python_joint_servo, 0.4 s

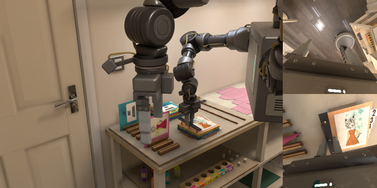R joints 83 36 -117 124 -74 -23 37, 374 -278 866, 1 -11 -99, -64 -77 8, 21. L joints -7 134 10 112 -70 39 126, 384 502 1246, 0 0 -100, 0 -100 0, 110. Torso joints 811. Base. Camera 258 1029 1521, 25 -90 -35, -97 -25 -4
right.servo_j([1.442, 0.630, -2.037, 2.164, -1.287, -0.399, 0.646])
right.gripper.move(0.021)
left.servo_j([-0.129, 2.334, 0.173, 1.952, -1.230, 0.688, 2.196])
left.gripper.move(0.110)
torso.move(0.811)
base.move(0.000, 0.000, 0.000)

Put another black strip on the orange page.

right.servo_j([1.429, 0.623, -2.058, 2.139, -1.254, -0.416, 0.624])
right.gripper.move(0.000)
